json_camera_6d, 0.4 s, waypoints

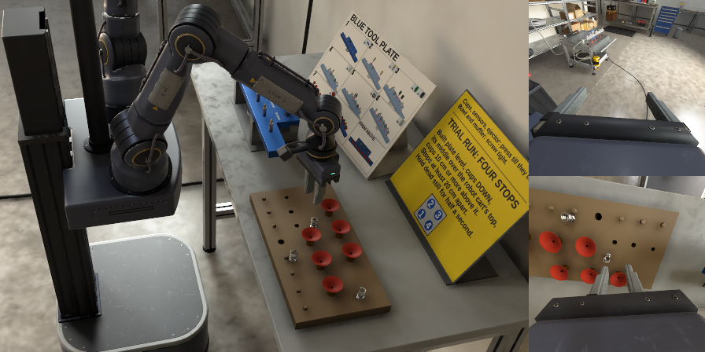R 114 41 1505, -6 75 66, -46 -60 65, 30. L -677 -602 1857, -77 62 -15, -57 -56 60, 110. Base. Camera 1102, 6 -75 -66
{"right": {"position": [0.114, 0.041, 1.505], "rotation": [-0.885, 0.268, -0.381, -0.462, -0.604, 0.649], "gripper": 0.030}, "left": {"position": [-0.677, -0.602, 1.857], "rotation": [-0.284, -0.545, -0.789, -0.573, -0.563, 0.596], "gripper": 0.110}, "base": [0.000, 0.000, 0.000]}

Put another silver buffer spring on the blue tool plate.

{"right": {"position": [0.120, 0.073, 1.503], "rotation": [-0.875, 0.279, -0.396, -0.480, -0.600, 0.639], "gripper": 0.030}, "left": {"position": [-0.677, -0.602, 1.857], "rotation": [-0.284, -0.546, -0.788, -0.573, -0.562, 0.596], "gripper": 0.110}, "base": [0.000, 0.000, 0.000]}
